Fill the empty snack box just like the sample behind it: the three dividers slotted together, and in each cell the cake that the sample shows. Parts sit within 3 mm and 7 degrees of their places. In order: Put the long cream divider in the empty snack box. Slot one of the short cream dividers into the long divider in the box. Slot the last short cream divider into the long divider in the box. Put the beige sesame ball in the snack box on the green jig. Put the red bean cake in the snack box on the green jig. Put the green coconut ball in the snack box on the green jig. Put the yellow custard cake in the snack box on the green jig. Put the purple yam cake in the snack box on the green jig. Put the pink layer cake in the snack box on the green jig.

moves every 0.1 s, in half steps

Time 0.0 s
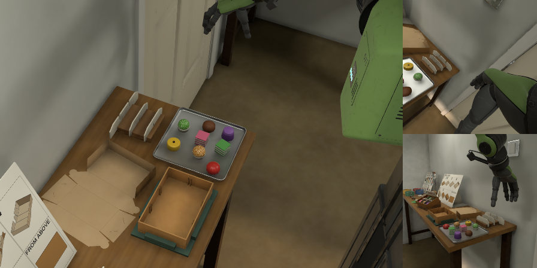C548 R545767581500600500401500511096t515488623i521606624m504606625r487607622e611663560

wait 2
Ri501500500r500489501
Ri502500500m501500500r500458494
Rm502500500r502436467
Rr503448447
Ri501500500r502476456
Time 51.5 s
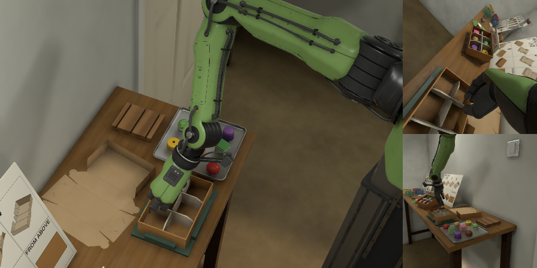C548 R507797456483593533448520417012t515534624i524560625m506560625r490540566e534687504

R501490499505504506500
hold
hold
hold
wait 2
Rt500495501i500507502m499497498
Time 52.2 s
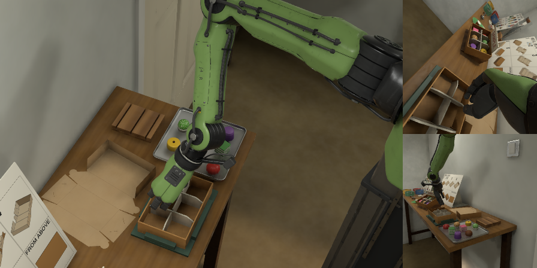C548 R507796456481592535446520418012t515534624i524560625m506560625r490540566e534687503

Rt500482503i499522503m499486485
Rt500466501i498535501m499481466
Rt500461498i494537497m499487457
Rt500470496i495526495m500498467
Ri494512496m501502483
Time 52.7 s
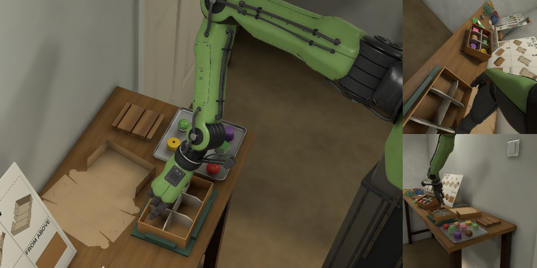C548 R507796456481592535446520418067t515491624i518603625m505543578r490540566e534687503

Rm501501494
Rm501500497
hold
B493500505
B482500514
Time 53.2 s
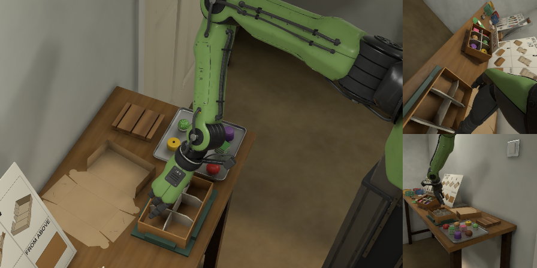C548 R508796456481592535447521418070t515488623i516601625m506544574r490540566e534687504

B469499524
B457499533
R504496502 B447498540
B440498546
B437497549
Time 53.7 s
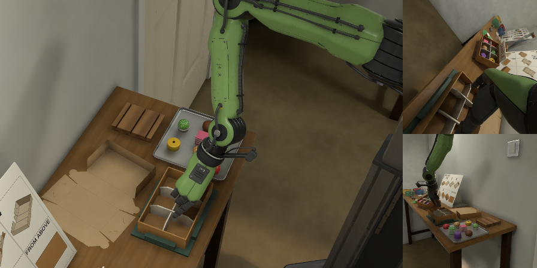C548 R522796458476592532459520411070t515488623i516601625m506544574r490540566e540686508

B436497550
B436497549
B440497545
B448498540
B458498531
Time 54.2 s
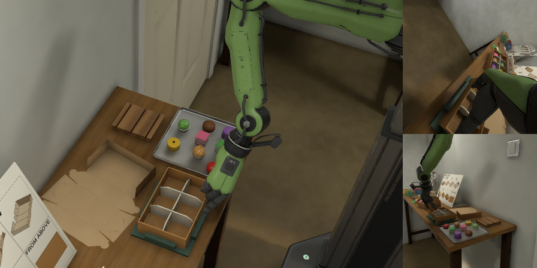C548 R537795464471592527474520405070t515488623i516601625m506544574r490540566e547686515

R497502497 B469499523
B482499513
R499502499 B494500502
B500500490
B501500477
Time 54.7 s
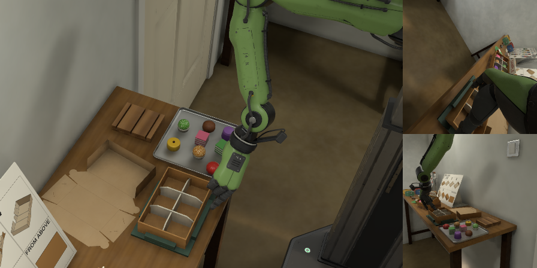C548 R540796467471592527476521405070t515488623i516601625m506544574r490540566e549687520

B500500464
B500500452
R501500504 B500500441
R500500503 B500500433
R500500500501502501500 B500500427
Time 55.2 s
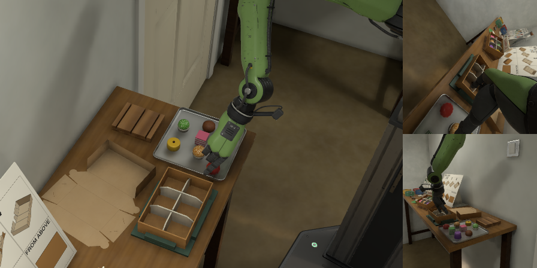C548 R538796495477592533457520412070t515488623i516601625m506544574r490540566e558687542

B500500424
R501500501500500500500 B500500422
B500500424
B500500428
B500500435
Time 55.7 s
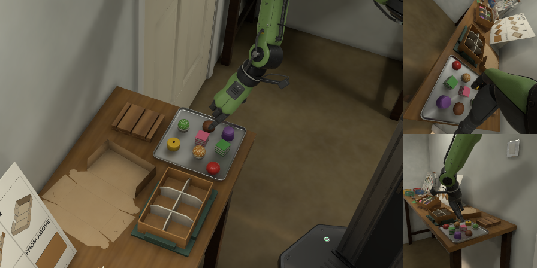C548 R546796532487592538434521428070t515488623i516601625m506544574r490540566e577687571

B500499443
B500499454
R500498497 B500499466
B500499480
hold
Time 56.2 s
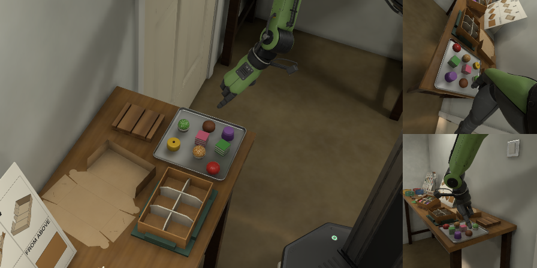C548 R553796548492592539425520437070t515488623i516601625m506544574r490540566e591687585

R499498499
R499498499
hold
hold
R499500496496506504500t500501500i499499500 B500500500
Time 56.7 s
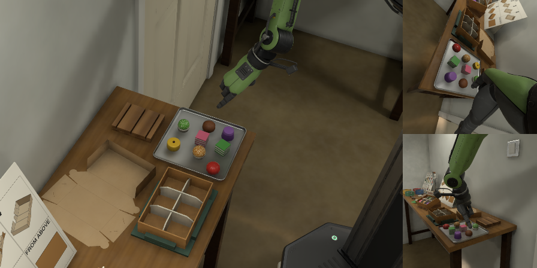C548 R552796547492592539425520437070t515488623i516601625m506544574r490540566e590687585

R498498489493512507500t500510501i499491500
R498498483488518511500t500515501i499490500
R495500477487522512500t500515501i500493499
R491500470485526514500t500513500i500492499
R487502465485528514500t500513500i500489500
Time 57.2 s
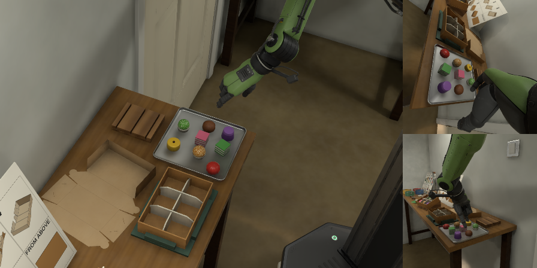C548 R551796541489595530413506451044t515506624i515587625m506544574r490540566e605700589

R482506460485530514500t500512500i500488500
R477508454485532511500t501511500i501491500m500500499r500500499
R470508446485532508500t500501500i500498500m500500501r500499500
R463508442486532505500t501505499i501492499m500500499r500500499
R455506439486532502500t501518497i502479496m500500498r500500498
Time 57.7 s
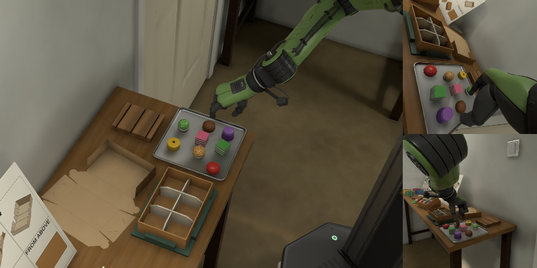C548 R544798528490597521402494479026t515518624i515574625m506544574r490540565e620729579

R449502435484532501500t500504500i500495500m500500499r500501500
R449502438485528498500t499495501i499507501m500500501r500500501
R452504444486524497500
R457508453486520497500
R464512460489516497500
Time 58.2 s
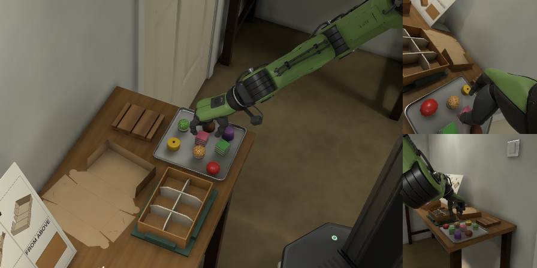C548 R532800512496600509400496503029t514517625i515576625m506544574r490540566e617748556

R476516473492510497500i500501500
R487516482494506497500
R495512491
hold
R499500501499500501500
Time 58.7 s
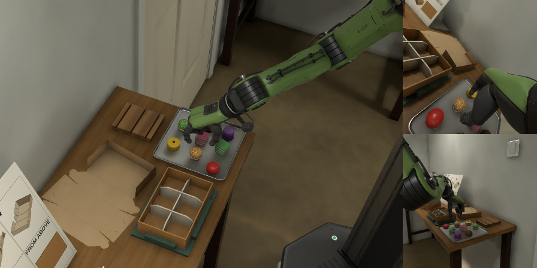C548 R529803509498600506400498507030t514516625i515577625m506544574r490540566e614751549

hold
hold
R489504494
R477510486499502499500
R470516482
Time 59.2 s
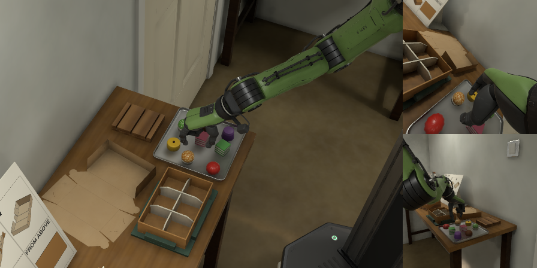C548 R526804507499600505400498508030t514516625i515577625m506544574r490540566e613752547

R471520483499500499500
R475524488499500499500
R483526491499498499500
R492524497
R497518500500498500500
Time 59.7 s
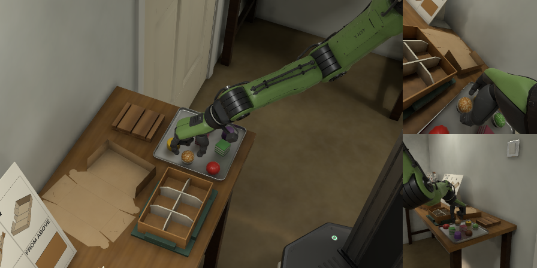C548 R521811504500600504400500506030t514516625i515577625m506544574r490540566e609754540

R500510500
hold
R500500500
Rt501505500i500496500
Rt501506500i500495500
Ri500495500
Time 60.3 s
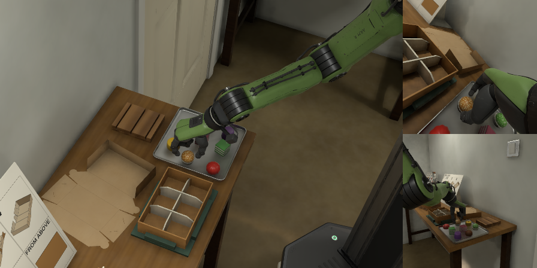C548 R521811504500600504400500506024t515520625i515573625m506544574r490540566e609754539

Rt500505500i500495500
Rt500504500i500495500
Rt500504500i500495500
Rt500505500i500495500
Rt500505500i500495500
Rt500502499i500498499
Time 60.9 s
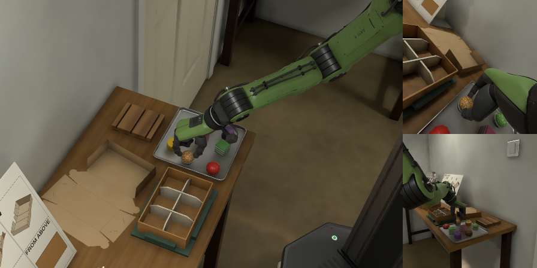C548 R521811504500600504400500506015t515525625i515567626m506544574r490540566e609754539

Rt500505498i500495498m500500498r500500498
Rm500500497r500500497
Rt500506499i500494499
Ri501494499m500500497r500500497
R500496500m500500497r500500497
R500476500501500501500m500500497
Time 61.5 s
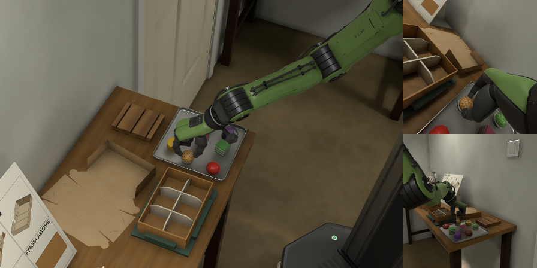C548 R521811504500600504400500506014t515526624i515566625m506544569r490540561e609754540

R502454496503500503500
R500436479503496503500t500506499m500500498r500501499
R499430455503490503500
R498440426501480501500
R500458405501472499500
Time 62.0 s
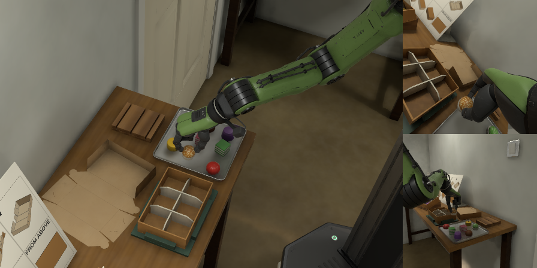C548 R521795494497600506400498496014t515526624i515566625m507544567r490541560e607754537

R500476394500468497500
R501488391499466499500
R500498400499468499500
R503502408499472499500
R502506422499478499500
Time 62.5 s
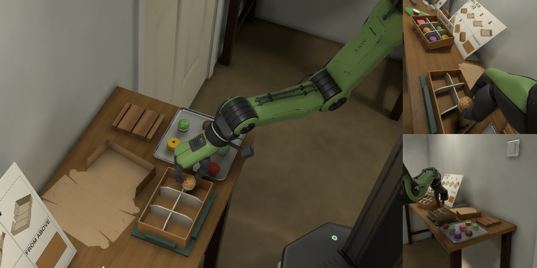C548 R521793468498600505405499468014t515526624i515566625m507544567r490541560e605757517

R502508434499482499500
R502514455499486499500
R503516470499492499500
R503512486
R502504496499498501500
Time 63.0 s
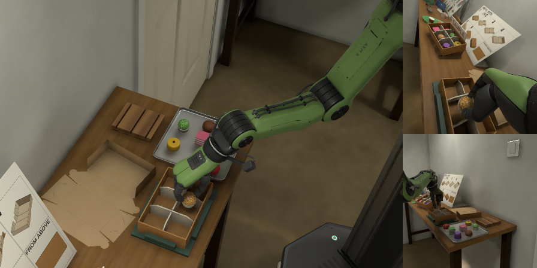C548 R522797459499600504408500460014t515526624i515566625m507544567r490541560e605757508

hold
R500498500
R500502500
R500514500
R500526500
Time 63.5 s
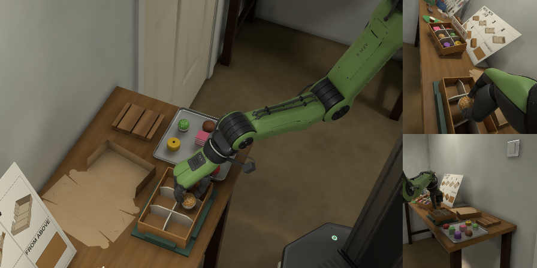C548 R522798459498600504408500460014t515526624i515566625m507544567r490541560e605757508

R500536500500500497500
R500538500
R500536500
R501530501
R501524501
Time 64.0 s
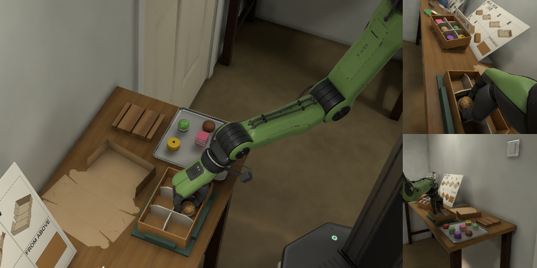C548 R522808459499600504408501460014t515526624i515566625m507544567r490541560e606757508

R500516500
R500510500
hold
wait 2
Rt501503500i500497500
Rt500501500i500499500
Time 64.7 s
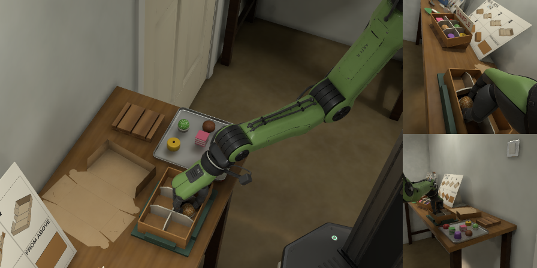C548 R522809459499600504408501460014t515526625i515567625m507544567r490541560e606757508

Rt500498500i500501500
Ri500502500
hold
hold
R500498500m500500502r500500502
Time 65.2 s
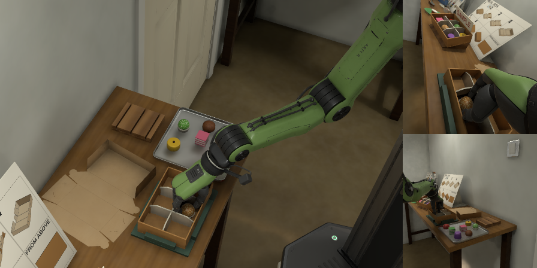C548 R522809459499600504408501460017t515524625i515569626m507544567r490541560e606757508

Rm500500505r500499504
Ri500501500m500500505r500499505
Rm500500505
Rm500500502r500500502
Rm500500502r500500501
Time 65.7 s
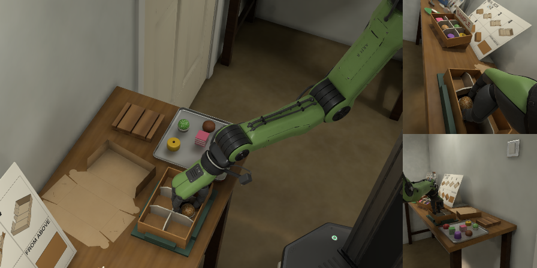C548 R522809459499600504408501460018t515524624i515570626m507543573r490540565e606757508

Rr500500501
hold
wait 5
R500478500
R503458503t500496500i500503500
R508446520501504501500t500491500i500508500
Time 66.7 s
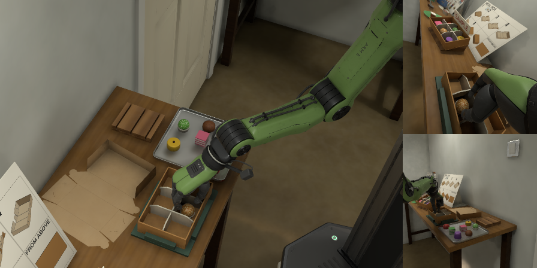C548 R522803460499600504408500460020t515522625i515571626m507543574r490540566e606757508

R518448543501508501500
R531466566503512503500
R539486584503514503500
R541500590503516503500
R540504588503516503500
